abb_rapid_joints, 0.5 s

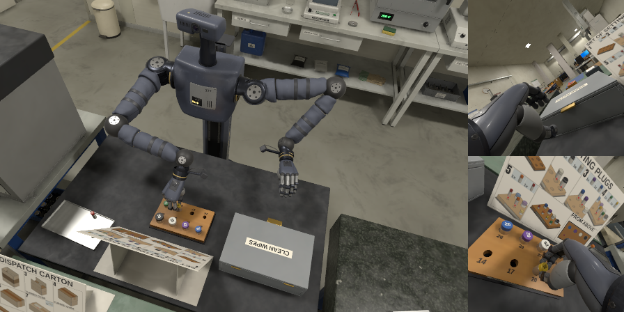R joints 79 12 -98 98 -140 87 -77, 532 26 863, 1 3 -100, 98 -20 1, 9, tips 14 36 124, 24 62 125, 6 58 125, -10 43 56, -22 41 51. L joints 39 109 -91 138 -54 -60 137, 396 439 958, 70 15 -69, -68 -15 -72, 50, tips 15 -15 124, 21 -79 126, 4 -79 125, -12 -80 122, -27 -82 110. Torso joints 670. Base. Camera 1116 363 2005, -62 -12 -77, -27 96 6
T_ROB_R: MoveAbsJ [78.8,12.5,-97.6,97.8,-139.5,87.2,-77.3], vmax, fine, tool0;
T_ROB_R: g_MoveTo 9.3;
T_ROB_R: Set_thumb [13.7,35.9,124.0];
T_ROB_R: Set_index [24.2,62.3,124.9];
T_ROB_R: Set_middle [6.3,58.2,125.0];
T_ROB_R: Set_ring [-10.1,42.6,55.9];
T_ROB_R: Set_little [-21.8,41.5,50.9];
T_ROB_L: MoveAbsJ [38.8,109.0,-91.2,138.2,-53.6,-59.7,137.2], vmax, fine, tool0;
T_ROB_L: g_MoveTo 49.6;
T_ROB_L: Set_thumb [14.6,-14.5,124.3];
T_ROB_L: Set_index [21.1,-79.3,125.7];
T_ROB_L: Set_middle [4.3,-78.9,125.3];
T_ROB_L: Set_ring [-12.4,-80.0,121.8];
T_ROB_L: Set_little [-27.4,-82.1,109.6];
Set_torso [670.5];
Set_base [0.0,0.0,0.0];

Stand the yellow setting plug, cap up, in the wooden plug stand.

T_ROB_R: MoveAbsJ [76.6,12.1,-97.9,96.5,-141.1,86.5,-77.8], vmax, fine, tool0;
T_ROB_R: g_MoveTo 0.0;
T_ROB_R: Set_thumb [18.0,62.9,112.1];
T_ROB_R: Set_index [21.2,44.1,118.0];
T_ROB_R: Set_middle [5.7,46.4,119.7];
T_ROB_R: Set_ring [-10.5,42.1,55.7];
T_ROB_R: Set_little [-21.4,41.5,50.8];
T_ROB_L: MoveAbsJ [38.8,109.0,-91.0,138.0,-53.4,-59.4,137.2], vmax, fine, tool0;
T_ROB_L: g_MoveTo 49.5;
T_ROB_L: Set_thumb [14.8,-15.1,124.3];
T_ROB_L: Set_index [21.1,-79.4,125.7];
T_ROB_L: Set_middle [4.3,-79.0,125.3];
T_ROB_L: Set_ring [-12.4,-80.2,121.8];
T_ROB_L: Set_little [-27.3,-82.1,109.6];
